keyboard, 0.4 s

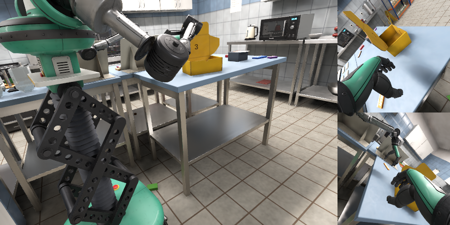R 33 106 948, -8 90 43, -33 -43 84, 36, tips 15 21 125, 21 72 126, 4 72 125, -13 73 121, -28 75 109. L -104 139 1244, 1 100 -1, -99 1 -16, 68, tips 15 -5 125, 21 -88 126, 4 -88 125, -12 -88 121, -28 -90 109. Base. Camera 1117, -4 40 91, 100 9 0

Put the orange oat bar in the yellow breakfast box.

R> a4 r6 w15 i9 e5 j3 L> a10 f6 w56 q23
